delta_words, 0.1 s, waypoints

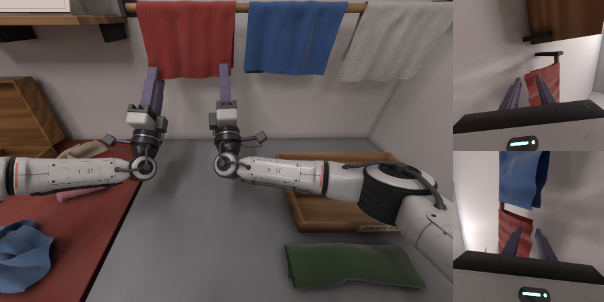R -7 131 529, -6 -61 79, -1 79 61, 39. L -197 139 528, 5 -62 78, 1 -79 -62, 40. Base. Camera 414, 0 60 80, 100 0 0

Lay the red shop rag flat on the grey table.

R up 6 tipnear 2 tipright 1 L up 6 tipnear 2 B501500500
